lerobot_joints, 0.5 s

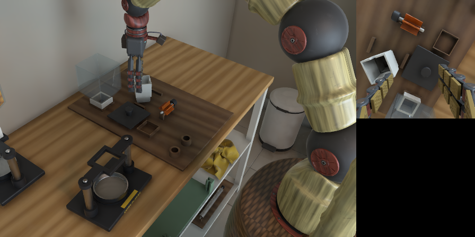R joints 9 37 24 68 0 52 -47, 725 -114 977, -1 0 -100, -61 79 1, 84. Torso joints 295. Camera -21 565 1674, 48 -59 -65, -74 -67 6
{"j1.pos": 9.4, "j2.pos": 36.6, "j3.pos": 23.5, "j4.pos": 67.8, "j5.pos": 0.3, "j6.pos": 52.1, "j7.pos": -47.0, "grip.pos": 64, "t1.pos": 294.7}

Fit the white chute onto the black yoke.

{"j1.pos": 13.6, "j2.pos": 46.6, "j3.pos": 18.8, "j4.pos": 56.8, "j5.pos": -0.1, "j6.pos": 57.5, "j7.pos": -66.4, "grip.pos": 64, "t1.pos": 294.7}
